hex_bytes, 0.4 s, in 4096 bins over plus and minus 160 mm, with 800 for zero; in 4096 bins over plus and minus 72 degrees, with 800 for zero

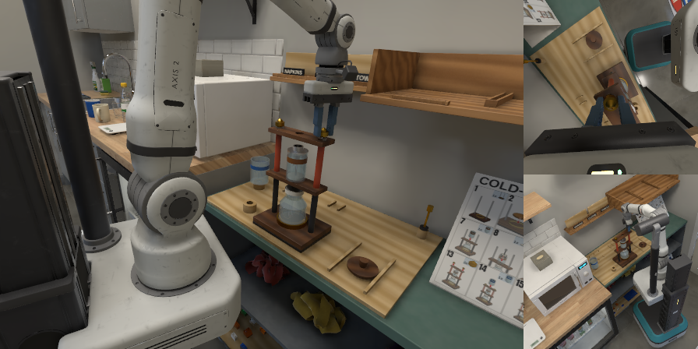R 164 174 693, 1 100 0, -94 1 -34, 26. Base. Camera 520, 1 40 92, 100 -4 0

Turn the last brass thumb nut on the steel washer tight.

80E7FA7F6808805CB2AD4800800800
